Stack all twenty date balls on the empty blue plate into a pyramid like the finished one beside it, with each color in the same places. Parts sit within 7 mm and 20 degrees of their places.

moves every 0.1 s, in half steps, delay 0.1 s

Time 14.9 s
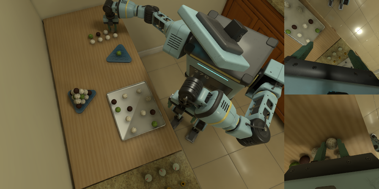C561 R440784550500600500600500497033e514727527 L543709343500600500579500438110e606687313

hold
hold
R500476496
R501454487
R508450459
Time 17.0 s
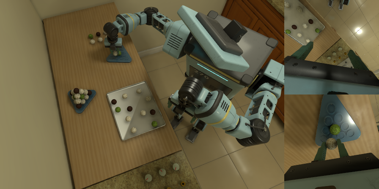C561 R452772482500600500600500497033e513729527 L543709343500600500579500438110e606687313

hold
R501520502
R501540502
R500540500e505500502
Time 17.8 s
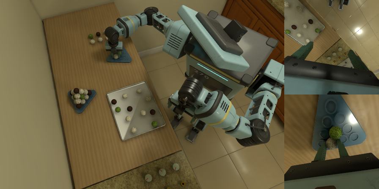C561 R452781482500600500600500497033e514729527 L543709343500600500579500438110e606687313

R501502502501500502511
hold
R500500500
hold
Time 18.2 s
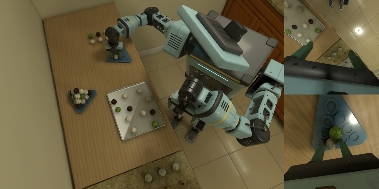C561 R452781482500600500600500497044e514729527 L543709343500600500579500438110e606687313

hold
hold
R503478497
R508456488500498500500
R522454462500492500500
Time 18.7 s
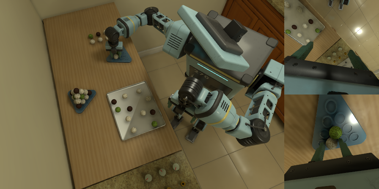C561 R452778482499600500600501498044e514729527 L543709343500600500579500438110e606687313

R538464436500486500500
R546476420500482500500
R552484413499482498500
R554490413499482498500
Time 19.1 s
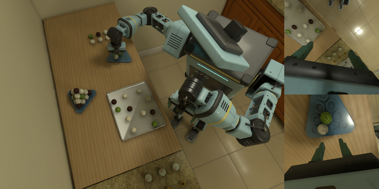C561 R460771467499600500600501508044e509728525 L543709343500600500579500438110e606687313

R554494413499482498500e460476479
R552498412500482500500
R552500412500482500500
R554504411499482498500
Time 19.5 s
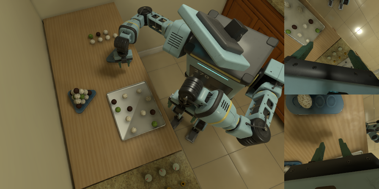C561 R474770446499600501597500524044e498722518 L543709343500600500579500438110e606687313

R554504411497482499500
R554506411498482501500
R552508412498482501500
R549512415499482498500e440438410
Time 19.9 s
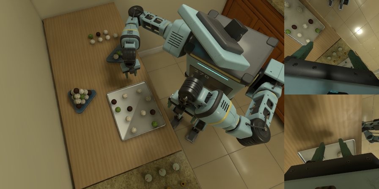C561 R485771427499600500593501537044e484709503 L543709343500600500579500438110e606687313

R544514425499482498500e450448408
R535514441497484499500e466466423
R524510457497488499500
R513506478
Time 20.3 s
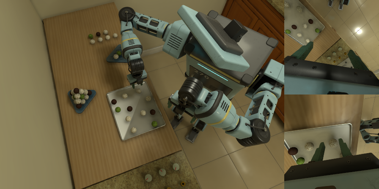C561 R493774414500600500588500547044e475701486 L543709343500600500579500438110e606687313

R503502492500498500500
hold
hold
hold
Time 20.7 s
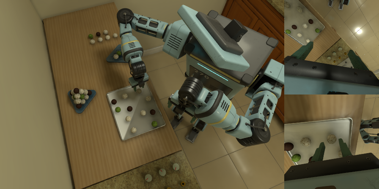C561 R494774413500600500588500548044e475700485 L543709343500600500579500438110e606687313

hold
R498522501
R498542501498500501497
R499540498
R499528498500500500497
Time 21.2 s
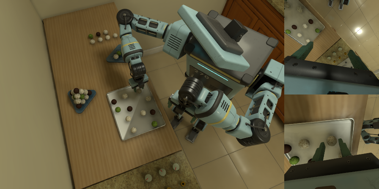C561 R494780413500600500588500548041e474701483 L543709343500600500579500438110e606687313

R500516500
R500508500500500500497
hold
R500500500500500500497
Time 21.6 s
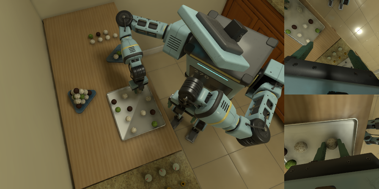C561 R494783413500600500588500548035e474701482 L543709343500600500579500438110e606687313

R500500500
hold
R500496500
R499478503
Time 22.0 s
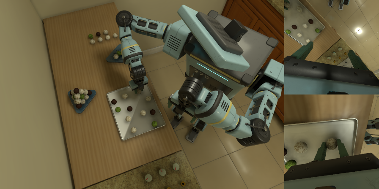C561 R494783413500600500588500548033e474701482 L543709343500600500579500438110e606687313

R494458511500498500497
R481454535500492500496
R467460560500486500508
R459468578500482500500
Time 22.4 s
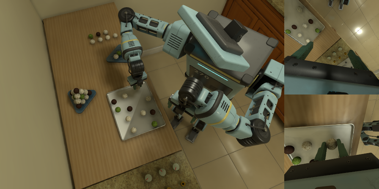C561 R488773422500600499584500554032e479705495 L543709343500600500579500438110e606687313

R455476584500482500500
R454484586502482499500e566562584
R455488588503482501500
R455492590503482501500
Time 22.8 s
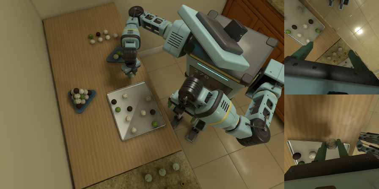C561 R480769438500600499577500564032e494719514 L543709343500600500579500438110e606687313

R456496592503484501500
R456498592503482501500
R456500592503482501500e559526537
R458502591500482500500e552512529
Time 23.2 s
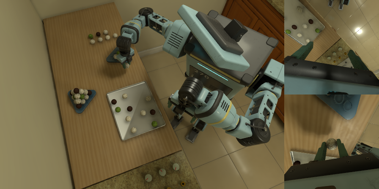C561 R471769458500600499567500574032e508728524 L543709343500600500579500438110e606687313

R460504590500482500500
R462508585503482501500
R467512577503482501500
R475510559501484502500
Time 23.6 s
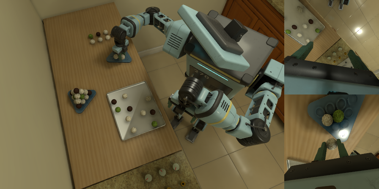C561 R462771478500600499556500583032e517730529 L543709343500600500579500438110e606687313

R482510541500488500500
R491506521
R498502505500498500500
R500500500
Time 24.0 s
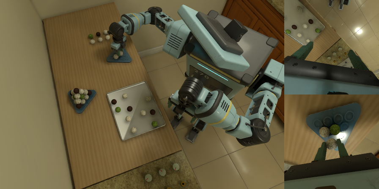C561 R460772482500600499552500585032e519730529 L543709343500600500579500438110e606687313

hold
R500504500
R499522498
R499538498
R500538500501500502500
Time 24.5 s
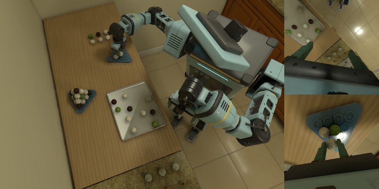C561 R460776482501600499552500585032e520731529 L543709343500600500579500438110e606687313

R500528500
R499516498
R500508500
R500504500
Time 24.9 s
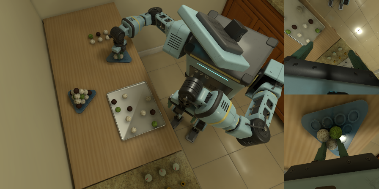C561 R460780482500600500552501585032e521732530 L543709343500600500579500438110e606687313

R500502500500500500511
hold
hold
hold
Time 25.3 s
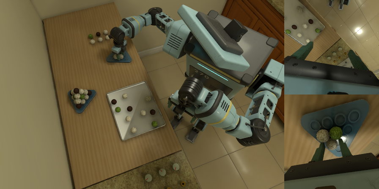C561 R460781482500600500552501585043e521732530 L543709343500600500579500438110e606687313

hold
hold
R500478496
R503456486
R505454457
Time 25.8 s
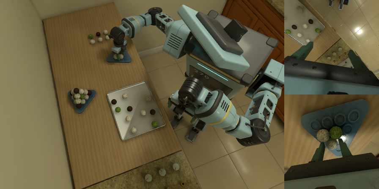C561 R460778481500600500552501585043e520731529 L543709343500600500579500438110e606687313

R509464428
R512476410
R514484403
R513490401
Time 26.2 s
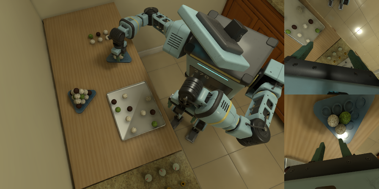C561 R463770462500600500552500585043e508727524 L543709343500600500579500438110e606687313

R515494400e430460456
R515498400e429452450
R515500400e428444440
R513502399
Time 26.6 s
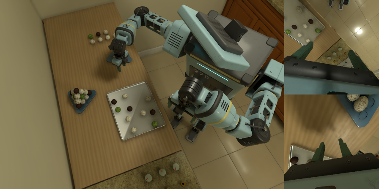C561 R466769441500600500552500585043e492717513 L543709343500600500579500438110e606687313

R513506401
R513506399
R513510401
R514512407
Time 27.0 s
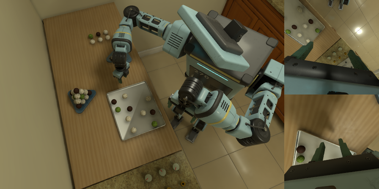C561 R469771421500600501552500585043e478704494 L543709343500600500579500438110e606687313

R513512416
R509512434
R506512455
R502506478
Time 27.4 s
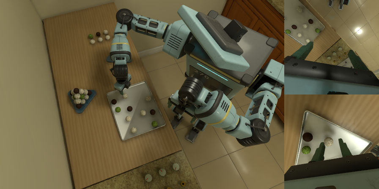C561 R471774405500600501552499585043e473697478 L543709343500600500579500438110e606687313

hold
R500500500
hold
R500504500
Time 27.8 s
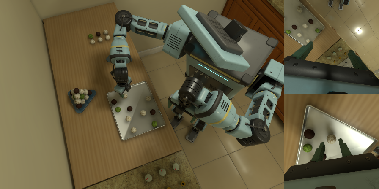C561 R471774403500600500552500585043e473697477 L543709343500600500579500438110e606687313

R500522500
R499540498500500500497
R499540498
R500528500
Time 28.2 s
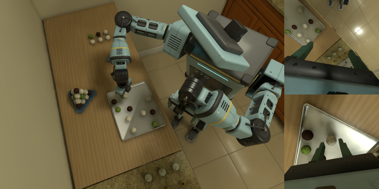C561 R471781403500600500552500585040e472698475 L543709343500600500579500438110e606687313

R500516500500498500497
R498508501
R498502501498500501497
R500500500
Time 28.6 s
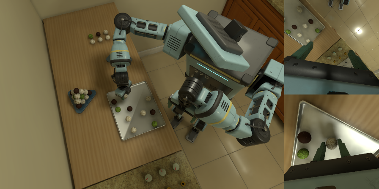C561 R471783403500600500551500586034e472698474 L543709343500600500579500438110e606687313

R502500499500500500497
hold
R500496500
R498478505
